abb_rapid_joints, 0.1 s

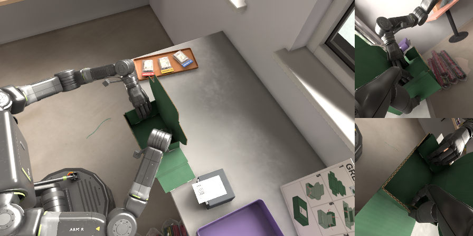R joints 83 24 -59 78 70 -82 -50, 628 -101 789, 29 -30 -91, 4 95 -30, 39, tips 20 44 124, 21 56 121, 2 139 114, -16 133 108, -28 100 105. L joints 68 31 -38 79 95 -81 -54, 575 113 796, 2 -24 -97, -6 97 -25, 25, tips 15 -30 123, 21 -69 125, 4 -70 125, -13 -69 122, -27 -69 109. Torso joints 147. Base. Camera 480 -507 1817, 21 45 -87, 92 -40 1
T_ROB_R: MoveAbsJ [83.1,23.7,-59.2,77.7,69.8,-82.1,-49.6], vmax, fine, tool0;
T_ROB_R: g_MoveTo 38.9;
T_ROB_R: Set_thumb [19.7,43.6,123.6];
T_ROB_R: Set_index [21.4,55.8,121.4];
T_ROB_R: Set_middle [1.9,139.2,113.8];
T_ROB_R: Set_ring [-15.5,133.4,108.1];
T_ROB_R: Set_little [-28.1,100.2,104.6];
T_ROB_L: MoveAbsJ [67.7,30.7,-38.3,79.4,94.6,-81.2,-53.9], vmax, fine, tool0;
T_ROB_L: g_MoveTo 24.9;
T_ROB_L: Set_thumb [15.1,-29.6,123.0];
T_ROB_L: Set_index [21.0,-69.3,125.0];
T_ROB_L: Set_middle [4.2,-69.6,124.6];
T_ROB_L: Set_ring [-12.6,-68.6,122.0];
T_ROB_L: Set_little [-27.0,-69.4,109.4];
Set_torso [147.3];
Set_base [0.0,0.0,0.0];

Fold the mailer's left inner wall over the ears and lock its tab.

T_ROB_R: MoveAbsJ [82.9,23.3,-60.2,77.0,69.0,-82.4,-49.8], vmax, fine, tool0;
T_ROB_R: g_MoveTo 24.4;
T_ROB_R: Set_thumb [22.2,65.4,113.3];
T_ROB_R: Set_index [20.8,45.1,117.1];
T_ROB_R: Set_middle [3.9,133.6,117.7];
T_ROB_R: Set_ring [-15.5,133.6,108.0];
T_ROB_R: Set_little [-28.2,100.3,104.6];
T_ROB_L: MoveAbsJ [67.6,30.8,-38.3,78.8,95.6,-80.8,-54.6], vmax, fine, tool0;
T_ROB_L: g_MoveTo 10.3;
T_ROB_L: Set_thumb [18.3,-60.0,110.3];
T_ROB_L: Set_index [20.0,-48.8,118.0];
T_ROB_L: Set_middle [4.9,-59.9,121.2];
T_ROB_L: Set_ring [-11.5,-60.2,118.9];
T_ROB_L: Set_little [-27.1,-69.3,109.4];
Set_torso [146.0];
